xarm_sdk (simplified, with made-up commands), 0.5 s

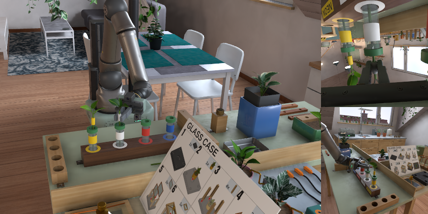R 549 -86 162, 76 -64 -13, 64 77 0, 12. Camera 1649 -369 711, -85 34 -41, 35 93 4
arm.set_servo_cartesian([549.1, -86.4, 162.1, -178.2, 82.5, 141.8])
arm.set_gripper_position(93)

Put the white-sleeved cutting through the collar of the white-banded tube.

arm.set_gripper_position(232)
